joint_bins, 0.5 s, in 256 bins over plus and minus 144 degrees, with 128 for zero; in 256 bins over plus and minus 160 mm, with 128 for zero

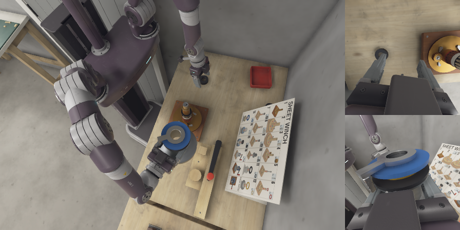R joints 28 53 20 78 -116 -98 25, 466 -176 319, 2 100 -8, 100 -2 1, 74. L joints -2 16 47 111 3 -5 -2, 376 180 163, 21 0 -98, -1 -100 0, 75. Torso joints 889. Base. Camera 619 -305 1033, -28 26 -92, 84 54 -11

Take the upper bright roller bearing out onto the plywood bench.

128 128 128 128 128 128 128 176 117 121 132 133 128 113 128 204 128 128 128 128
